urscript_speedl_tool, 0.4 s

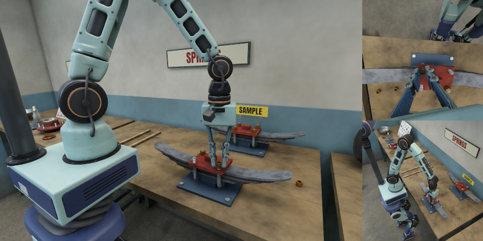R 102 301 543, -1 100 0, -97 -1 25, 18. Base. Camera 431, -2 29 96, 100 6 0

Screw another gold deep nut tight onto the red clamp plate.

speedl(in_tool([0.002, 0.000, 0.001, 0.01, 0.01, 2.09]), a=5)
rq_move(254)
set_base([0.000, 0.000, 0.000])
